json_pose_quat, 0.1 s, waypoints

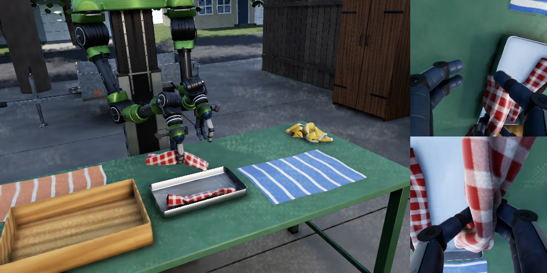R 589 -2 114, 0 0 -100, -100 0 0, 2, tips 0 -10 145, 12 9 147, -12 9 148. L 518 148 152, 14 0 -99, 98 14 14, 40, tips 0 29 146, 12 -28 147, -12 -28 146. Base. Camera 1666 -303 673, -86 33 -39, 38 92 -5
{"right": {"position": [0.589, -0.002, 0.114], "rotation": [0.003, 0.706, -0.709, 0.000], "gripper": 0.002, "thumb": [0.000, -0.010, 0.145], "index": [0.012, 0.009, 0.147], "middle": [-0.012, 0.009, 0.148]}, "left": {"position": [0.518, 0.148, 0.152], "rotation": [0.053, 0.655, 0.752, 0.044], "gripper": 0.040, "thumb": [0.000, 0.029, 0.146], "index": [0.012, -0.028, 0.147], "middle": [-0.012, -0.028, 0.146]}, "base": [0.000, 0.000, 0.000]}

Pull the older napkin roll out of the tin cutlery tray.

{"right": {"position": [0.588, -0.003, 0.115], "rotation": [0.002, 0.706, -0.708, -0.004], "gripper": 0.000, "thumb": [0.000, 0.003, 0.140], "index": [0.012, -0.001, 0.143], "middle": [-0.012, -0.004, 0.142]}, "left": {"position": [0.517, 0.148, 0.153], "rotation": [0.053, 0.657, 0.750, 0.047], "thumb": [0.000, 0.030, 0.145], "index": [0.012, -0.027, 0.147], "middle": [-0.012, -0.029, 0.146]}, "base": [-0.002, -0.001, 0.000]}
